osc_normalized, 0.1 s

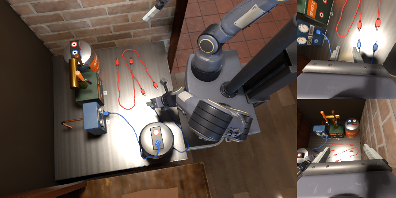R 369 -278 506, 67 6 -74, 9 -100 0, 110. L 369 13 155, 51 -21 -83, -85 -28 -45, 40. Base. Camera 420 304 1142, -3 -30 -95, -99 13 -1

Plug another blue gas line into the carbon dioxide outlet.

[0.000, 0.000, 0.000, 0.000, 0.000, 0.000, -1.00, -0.009, -0.008, -0.078, -0.097, 0.062, 0.018, 0.28, 0.000, 0.000, 0.000]
